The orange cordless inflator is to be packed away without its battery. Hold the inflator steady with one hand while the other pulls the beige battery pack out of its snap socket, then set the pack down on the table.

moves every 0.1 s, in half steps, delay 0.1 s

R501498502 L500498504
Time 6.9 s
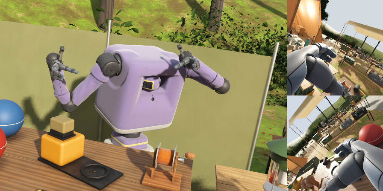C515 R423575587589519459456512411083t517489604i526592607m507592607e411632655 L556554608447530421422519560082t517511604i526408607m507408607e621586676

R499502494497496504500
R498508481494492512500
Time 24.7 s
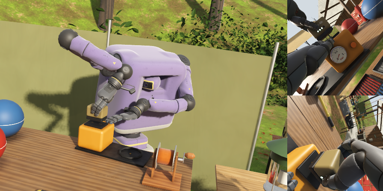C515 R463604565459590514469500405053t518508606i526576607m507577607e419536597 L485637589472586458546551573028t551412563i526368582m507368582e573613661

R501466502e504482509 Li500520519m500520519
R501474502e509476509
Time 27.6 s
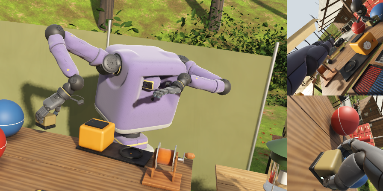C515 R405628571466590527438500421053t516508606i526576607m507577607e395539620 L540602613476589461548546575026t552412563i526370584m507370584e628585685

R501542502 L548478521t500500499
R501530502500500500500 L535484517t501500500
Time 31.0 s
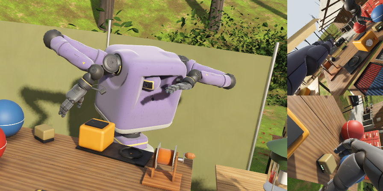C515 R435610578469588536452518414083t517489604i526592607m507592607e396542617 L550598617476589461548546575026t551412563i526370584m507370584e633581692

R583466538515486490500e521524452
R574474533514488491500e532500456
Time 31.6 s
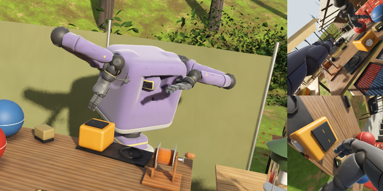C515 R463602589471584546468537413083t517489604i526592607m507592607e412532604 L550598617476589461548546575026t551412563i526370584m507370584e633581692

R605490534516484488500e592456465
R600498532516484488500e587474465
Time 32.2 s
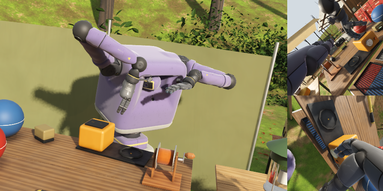C515 R489607597471579554485552416083t517489604i526592607m507592607e436526594 L550598617476589461548546575026t551412563i526370584m507370584e633581692

R504526500501498497500
R500512500
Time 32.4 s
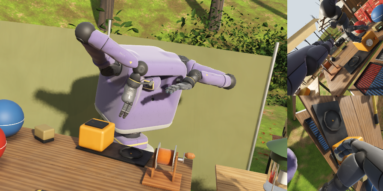C515 R490610597472579554486553416083t517489604i526592607m507592607e438527593 L550598617476589461548546575026t551412563i526370584m507370584e633581692

hold
hold
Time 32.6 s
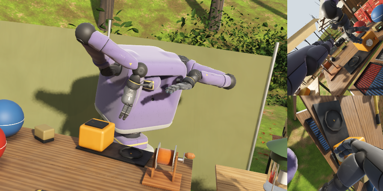C515 R490611597472579554486553416083t517489604i526592607m507592607e438527593 L550598617476589461548546575026t551412563i526370584m507370584e633581692

hold
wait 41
R496516500
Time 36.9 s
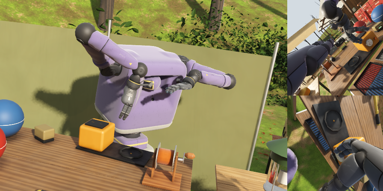C515 R490611597472579554486553416083t517489604i526592607m507592607e438527593 L550598617476589461548546575026t551412563i526370584m507370584e633581692

R492536497500502500500
R491542495
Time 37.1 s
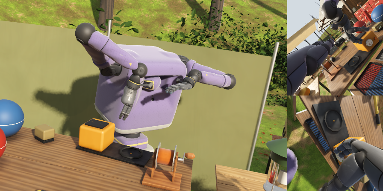C515 R489614596472579554486553416083t517489604i526592607m507592607e438528591 L550598617476589461548546575026t551412563i526370584m507370584e633581692

R492536493
R490524489
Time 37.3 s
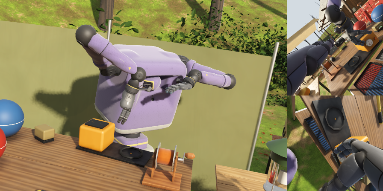C515 R488618595472579555486553416083t517489604i526592607m507592607e439530590 L550598617476589461548546575026t551412563i526370584m507370584e633581692

R489512487
R490502489
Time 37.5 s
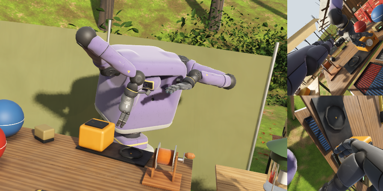C515 R487621594472579555486553416083t517489604i526592607m507592607e438531590 L550598617476589461548546575026t551412563i526370584m507370584e633581692

R491498491
R493496490
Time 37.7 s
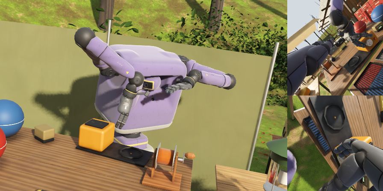C515 R486621593472579555486553417083t517489604i526592607m507592607e437532590 L550598617476589461548546575026t551412563i526370584m507370584e633581692

R491498486500500500500i500500499m500500499
R489498486
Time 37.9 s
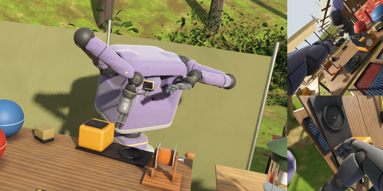C515 R486621592472579555486553417083t517489604i526591607m507591607e436532590 L550598617476589461548546575026t551412563i526370584m507370584e633581692

R487496482m500502499
R484496476
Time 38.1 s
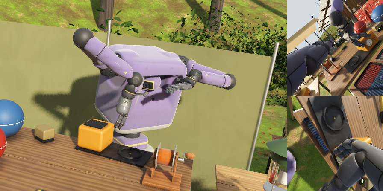C515 R485621590472579555486554417083t517489604i526589607m507589607e435533590 L550598617476589461548546575026t551412563i526370584m507370584e633581692

R480496472m500504499
R478496468m500505499
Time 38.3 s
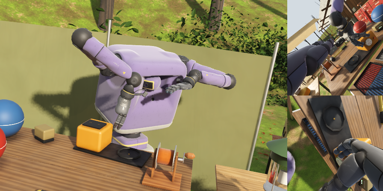C515 R484621588472579555487554417083t517489604i526589607m507589607e433534590 L550598617475589461548546575026t551412563i526370584m507370584e633581692

R477498467
R476498465m500506499e482514500
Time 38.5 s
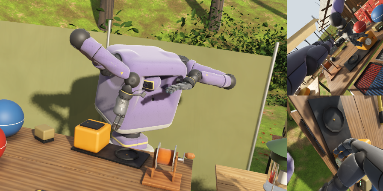C515 R482621584473579555487554417083t517489604i526589607m507589607e431535591 L550598617476589461548546575026t551412563i526370584m507370584e633581692

R475496466e482516500
R474496464m500507499
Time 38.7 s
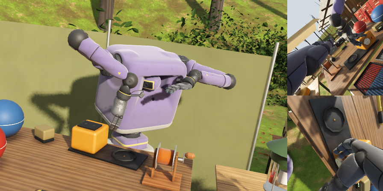C515 R480621581473579555487554417083t517489604i526589607m507589607e428536591 L550598617475589461548546575026t551412563i526370584m507370584e633581692

R476498465m500507498
R476498465m500507498
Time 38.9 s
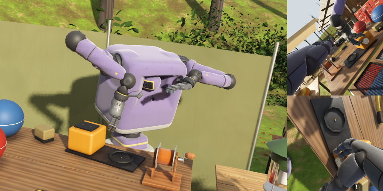C515 R477621577473579555487554417083t517489604i526590607m507590607e427537591 L550598617476589461548546575026t551412563i526370584m507370584e633581692

R476496465
R476496465m500508498
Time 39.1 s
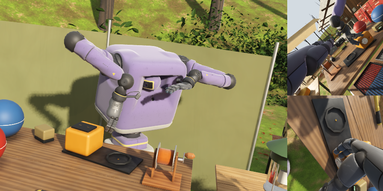C515 R475621574472579555487554417083t517489604i526590607m507590607e425538591 L550598617475589461548546575026t551412563i526370584m507370584e633581692

R476496465m500508498
R476496465
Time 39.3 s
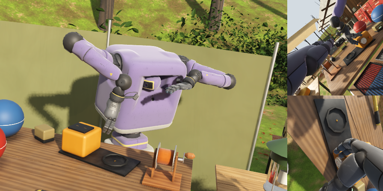C515 R473621570473579555487554417083t517489604i526590607m507590607e424539591 L550598617476589461548546575026t551412563i526370584m507370584e633581692

R476496465m500508498
R476496465i500501500m500508498
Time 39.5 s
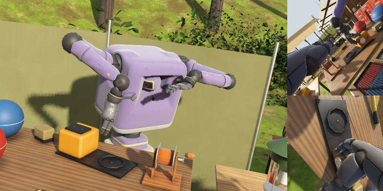C515 R471621566472579555487554417083t517489604i526591607m507591607e423540591 L550598617476589461548546575026t551412563i526370584m507370584e633581692

R476496465
R476496465m500508498
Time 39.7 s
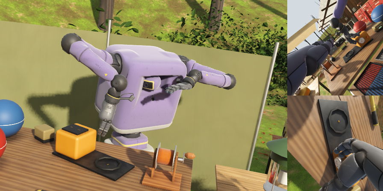C515 R469621563472579555487554417083t517489604i526592606m507592606e423541591 L550598617476589461548546575026t551412563i526370584m507370584e633581692

R475496467
R475498467
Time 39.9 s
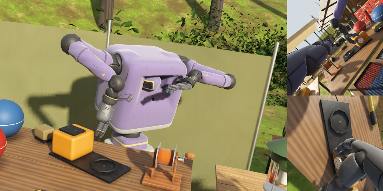C515 R467621559472579555487554417083t517489604i526592606m507592606e422541591 L550598617476589461548546575026t551412563i526370584m507370584e633581692

R476498465
R476496465
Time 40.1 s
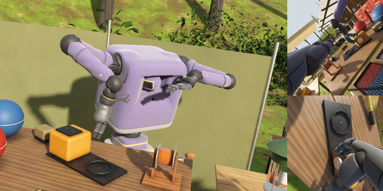C515 R465621556472579555487554417083t517489604i526592607m507592607e422542591 L550598617476589461548546575026t551412563i526370584m507370584e633581692

R477496467
R480496472
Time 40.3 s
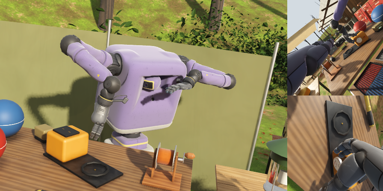C515 R463621552472579555487554417083t517489604i526592607m507592607e422542591 L550598617476589461548546575026t551412563i526370584m507370584e633581692

R482496477
R486498485
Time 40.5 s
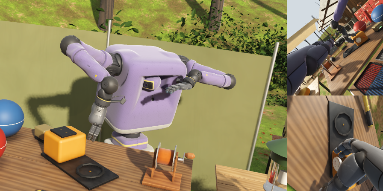C515 R461621549472579555487554417083t517489604i526593606m507593606e423543591 L550598617476589461548546575026t551412563i526370584m507370584e633581692

R491496491m500506498
R503494510
